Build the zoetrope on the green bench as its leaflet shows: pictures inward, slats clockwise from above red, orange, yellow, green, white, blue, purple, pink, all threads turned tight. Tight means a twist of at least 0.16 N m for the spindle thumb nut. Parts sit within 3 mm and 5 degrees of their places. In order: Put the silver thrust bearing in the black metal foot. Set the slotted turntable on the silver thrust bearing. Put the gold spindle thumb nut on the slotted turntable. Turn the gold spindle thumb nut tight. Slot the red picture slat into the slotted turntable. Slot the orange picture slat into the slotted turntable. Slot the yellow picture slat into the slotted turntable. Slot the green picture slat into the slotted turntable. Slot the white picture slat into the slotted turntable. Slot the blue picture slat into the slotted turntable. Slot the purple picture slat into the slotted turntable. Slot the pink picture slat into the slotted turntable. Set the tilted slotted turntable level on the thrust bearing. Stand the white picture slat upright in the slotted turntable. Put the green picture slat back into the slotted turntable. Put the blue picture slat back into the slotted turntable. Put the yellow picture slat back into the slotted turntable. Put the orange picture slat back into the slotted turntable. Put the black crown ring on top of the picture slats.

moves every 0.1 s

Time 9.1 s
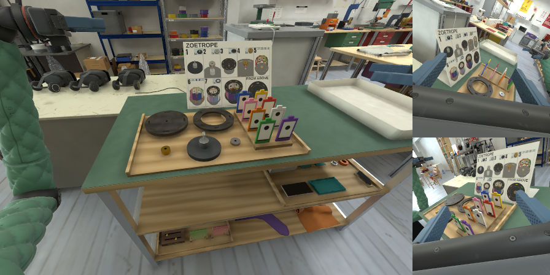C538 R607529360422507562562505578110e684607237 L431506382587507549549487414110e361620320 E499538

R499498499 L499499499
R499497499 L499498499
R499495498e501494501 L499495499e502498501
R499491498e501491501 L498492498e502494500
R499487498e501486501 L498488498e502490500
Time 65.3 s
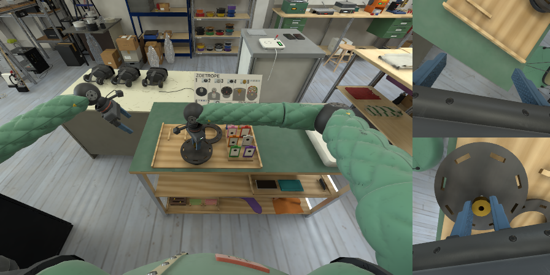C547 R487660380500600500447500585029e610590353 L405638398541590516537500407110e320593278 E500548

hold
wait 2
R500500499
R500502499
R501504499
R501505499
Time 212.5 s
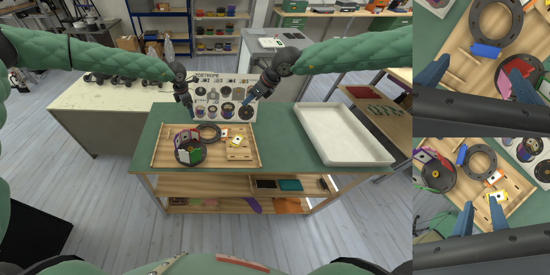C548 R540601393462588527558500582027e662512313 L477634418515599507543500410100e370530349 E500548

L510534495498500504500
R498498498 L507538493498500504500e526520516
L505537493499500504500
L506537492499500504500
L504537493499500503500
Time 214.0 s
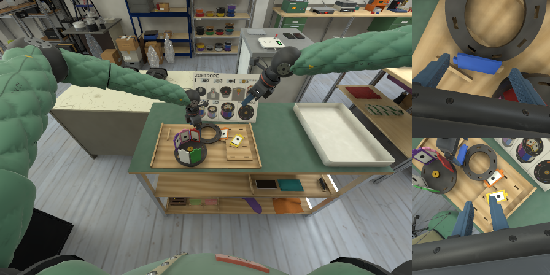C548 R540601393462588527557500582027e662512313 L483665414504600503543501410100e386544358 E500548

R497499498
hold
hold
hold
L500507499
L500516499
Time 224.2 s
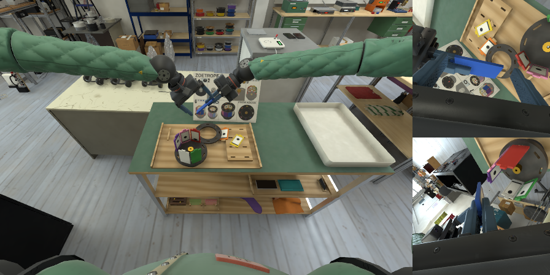C548 R499608400424561478565570470006e639533341 L493602391556581518424559472106e349525332 E500548

L458475496494489503460e478489476
L454491500491483504460e483492480
L454504504489479505473
R499499499500499499500 L457511506488477505500
R493502493501497495500 L461514506488478503500
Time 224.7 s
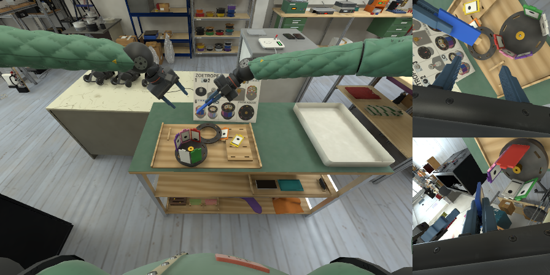C547 R499608400424561477565570471006e639533342 L470598392545587520434548442064e339520320 E500548

R485503485503493491500 L461514506488478502500
R476505477506490486500e459469520 L460514505488478501500e492505492
R471506473508487483500e448460523 L459513505488477500500e493505492
R468506471510486482500 L460513504488477498500e492508492
R469507472510486483500 L461513504488478497500e492510492
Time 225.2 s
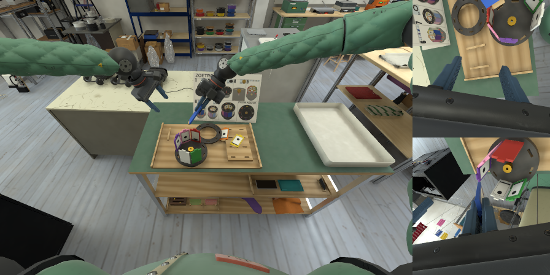C548 R487612389446580473584554491006e620514350 L449607396538591517464531412064e332523311 E500548

R470507472511487483500 L463513505488478496500
R471506473512487484500 L464512506489478496500
R472505475513487485500 L464513506489478495500
R472505474513486485500 L465512506490478493500
R471505475514486486500 L464511506491478492500e490514487
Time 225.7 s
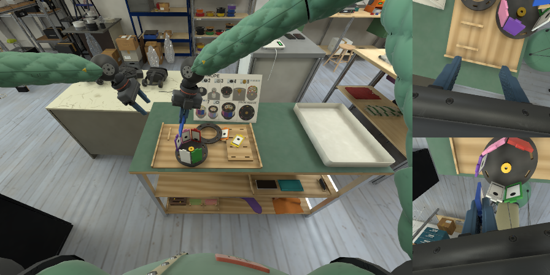C547 R472616376477596483594527522006e586491353 L430614399541590513505512401064e325529302 E500548

R469507475515486486500 L465511506492478492500e490512486
R472514477515487488500 L470509505494482492500e493512490
R478524481513489490500 L478507504496486494500
R490535489509493494500 L490503502498492497500
R502542497e469527513
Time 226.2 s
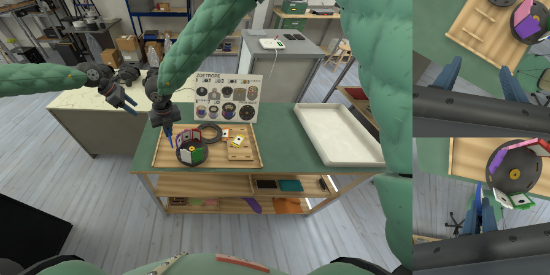C547 R460626367498600503590500544006e549479349 L417619403547586517534500406064e322534295 E500548

R511541503502499500500e501545525
R514536505e518553529
R514527505e522550525
R511520504e522544520
R506514501e516536515
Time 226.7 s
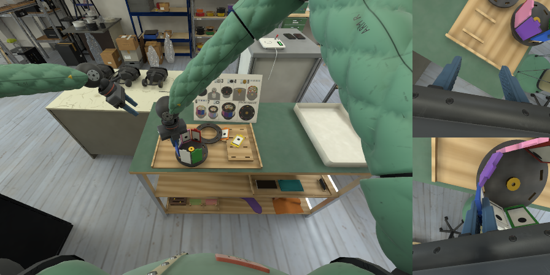C548 R464644369498600504589500545006e555498358 L417619402547587517534500406064e320534293 E500548

R502510498e509530511
R500504498500500500500
hold
R502499500
hold
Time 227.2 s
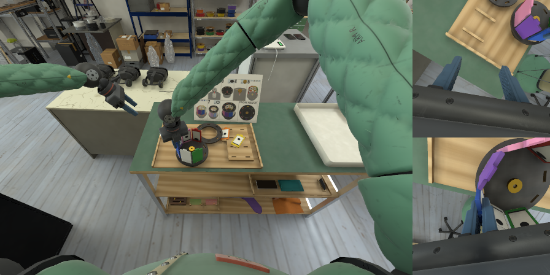C547 R465647370498600504589500545006e559504361 L417619402547587517534500406064e321534294 E500548

L502498499
hold
R501498498 L501497498
L502497498
R502499499
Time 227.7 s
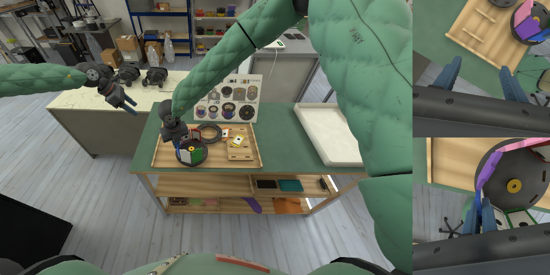C547 R465647369498600504589500545006e559504361 L417618402547587517534500406064e320534294 E500548

hold
hold
hold
hold
R500500499
R499502499
